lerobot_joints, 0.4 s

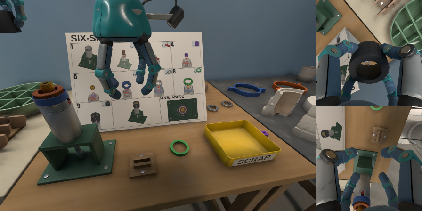R joints 101 33 -90 101 -78 73 128, 394 -35 192, -1 1 -100, -74 67 1, 55, tips 0 -35 123, 34 0 123, 0 34 123, -34 0 123. L joints 92 39 -67 55 -88 100 123, 593 221 292, 0 0 -100, 3 100 0, 51, tips 0 31 122, 32 0 122, 0 -33 122, -32 0 122. Torso joints 475. Base. Head -16 32. Camera 163 -25 290, 81 -23 -53, -28 -96 0
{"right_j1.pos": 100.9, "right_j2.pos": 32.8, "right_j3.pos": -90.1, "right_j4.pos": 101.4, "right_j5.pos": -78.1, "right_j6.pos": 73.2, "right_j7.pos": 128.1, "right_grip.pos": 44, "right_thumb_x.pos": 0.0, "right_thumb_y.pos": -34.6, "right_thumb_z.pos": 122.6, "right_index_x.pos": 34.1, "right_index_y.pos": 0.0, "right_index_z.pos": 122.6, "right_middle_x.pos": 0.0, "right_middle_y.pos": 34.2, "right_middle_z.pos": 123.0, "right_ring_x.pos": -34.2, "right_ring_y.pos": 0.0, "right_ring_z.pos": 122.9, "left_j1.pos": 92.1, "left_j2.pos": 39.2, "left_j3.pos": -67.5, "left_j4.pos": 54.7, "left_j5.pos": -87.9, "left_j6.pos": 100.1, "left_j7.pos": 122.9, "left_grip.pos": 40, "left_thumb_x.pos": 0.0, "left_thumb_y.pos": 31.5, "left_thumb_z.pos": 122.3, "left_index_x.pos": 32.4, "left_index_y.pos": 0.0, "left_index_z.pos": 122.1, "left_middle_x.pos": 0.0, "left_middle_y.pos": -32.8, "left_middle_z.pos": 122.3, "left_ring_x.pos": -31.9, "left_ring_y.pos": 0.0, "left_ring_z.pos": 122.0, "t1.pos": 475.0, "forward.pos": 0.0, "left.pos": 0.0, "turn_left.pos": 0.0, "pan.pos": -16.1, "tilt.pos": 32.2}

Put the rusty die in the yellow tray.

{"right_j1.pos": 107.5, "right_j2.pos": 19.0, "right_j3.pos": -85.2, "right_j4.pos": 82.8, "right_j5.pos": -71.7, "right_j6.pos": 79.9, "right_j7.pos": 125.2, "right_grip.pos": 44, "right_thumb_x.pos": 0.0, "right_thumb_y.pos": -34.7, "right_thumb_z.pos": 122.6, "right_index_x.pos": 34.3, "right_index_y.pos": 0.0, "right_index_z.pos": 122.6, "right_middle_x.pos": 0.0, "right_middle_y.pos": 33.6, "right_middle_z.pos": 122.9, "right_ring_x.pos": -33.5, "right_ring_y.pos": 0.0, "right_ring_z.pos": 122.8, "left_j1.pos": 92.1, "left_j2.pos": 39.2, "left_j3.pos": -67.5, "left_j4.pos": 54.7, "left_j5.pos": -87.9, "left_j6.pos": 100.1, "left_j7.pos": 122.9, "left_grip.pos": 29, "left_thumb_x.pos": 0.0, "left_thumb_y.pos": -2.6, "left_thumb_z.pos": 104.2, "left_index_x.pos": -13.5, "left_index_y.pos": -1.0, "left_index_z.pos": 89.3, "left_middle_x.pos": 2.0, "left_middle_y.pos": 14.2, "left_middle_z.pos": 89.3, "left_ring_x.pos": 13.1, "left_ring_y.pos": -1.0, "left_ring_z.pos": 90.9, "t1.pos": 475.0, "forward.pos": 0.1, "left.pos": 0.0, "turn_left.pos": 0.0, "pan.pos": -16.2, "tilt.pos": 32.2}
